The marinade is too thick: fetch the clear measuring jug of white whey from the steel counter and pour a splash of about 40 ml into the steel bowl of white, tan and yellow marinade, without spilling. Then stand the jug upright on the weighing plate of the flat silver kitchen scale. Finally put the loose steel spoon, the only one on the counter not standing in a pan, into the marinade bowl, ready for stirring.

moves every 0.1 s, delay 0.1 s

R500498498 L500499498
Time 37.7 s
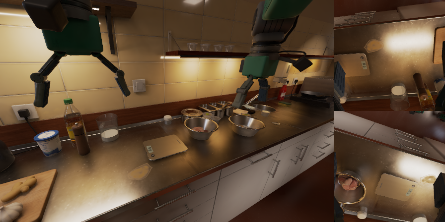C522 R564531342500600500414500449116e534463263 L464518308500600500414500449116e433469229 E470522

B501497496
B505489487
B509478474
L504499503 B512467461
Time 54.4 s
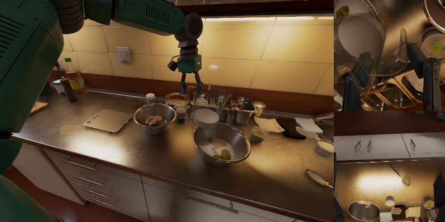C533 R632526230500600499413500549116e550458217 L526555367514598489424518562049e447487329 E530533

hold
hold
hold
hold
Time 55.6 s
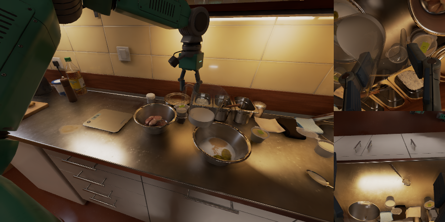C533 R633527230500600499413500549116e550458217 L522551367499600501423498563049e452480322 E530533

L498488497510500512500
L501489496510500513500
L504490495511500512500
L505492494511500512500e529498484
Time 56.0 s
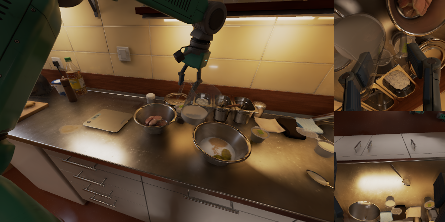C533 R633527230500600499413500549116e550458217 L521547367479596517425473561049e463476313 E530533

L506494492510500513500e530502486
L507496492510500513500e532504485
L508498492510500512500e532505484
L508499491511500512500e532508484
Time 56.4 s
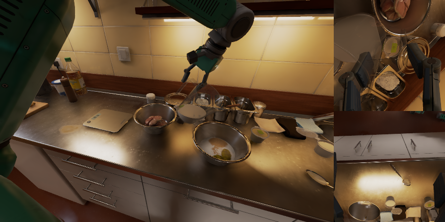C533 R633527230500600499413500549116e550458217 L524546364460586532433449554049e475476306 E530533

L508500491510500512500e531510485
L507501492508500510500e528511487
L506500493507500508500e523510490
L504500494506500506500e517509494
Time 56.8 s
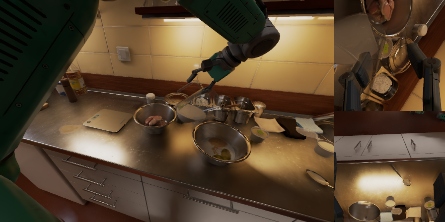C533 R633527230500600499413500549116e550458217 L528547361447573543444431546049e487479299 E530533

L502499496504501504500
hold
L498498499500500501500
hold
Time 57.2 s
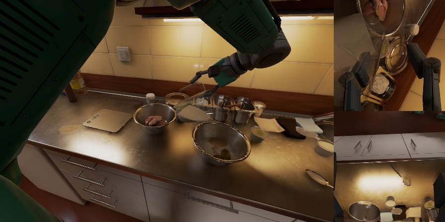C533 R633527230500600499413500549116e549458217 L530547360443568547448426543049e489480298 E530533

hold
L498497499501500500500
hold
hold
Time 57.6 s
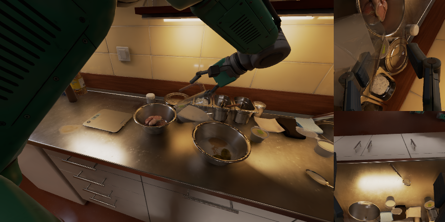C533 R633527230500600499413500549116e549458217 L529547360443567547448426542049e489480298 E530533

L499498499
hold
hold
hold
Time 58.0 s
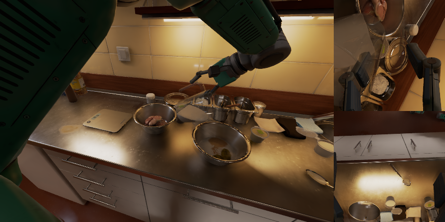C533 R633527230500600499413500549116e550458217 L530547360443567547448426542049e489480298 E530533

hold
hold
hold
hold
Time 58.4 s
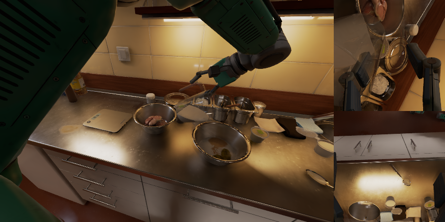C533 R633527230500600499413500549116e550458217 L530547360443567547448426542049e489480298 E530533

hold
hold
hold
Le496505514
